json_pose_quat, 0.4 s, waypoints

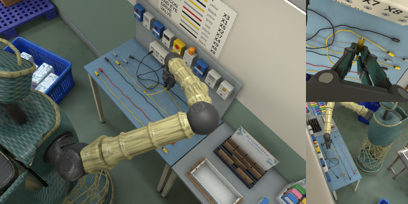R 734 -252 1005, 4 -1 -100, -25 -97 0, 13. Base. Camera -39 -597 2272, 43 24 -87, 58 -81 6
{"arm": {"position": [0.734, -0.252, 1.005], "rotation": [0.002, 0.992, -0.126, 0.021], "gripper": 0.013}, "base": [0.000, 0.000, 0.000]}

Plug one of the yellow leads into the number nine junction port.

{"arm": {"position": [0.737, -0.336, 0.985], "rotation": [0.006, 0.992, -0.126, 0.019], "gripper": 0.000}}
